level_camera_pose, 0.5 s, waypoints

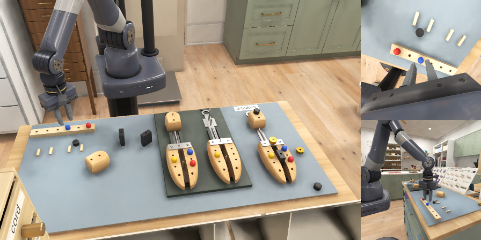R -394 696 829, 0 100 0, -66 0 -75, 26. Base. Camera 766, 1 64 77, 100 -1 0
R401674457500600500434500425026 B500500500

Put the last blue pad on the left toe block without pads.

R401682457
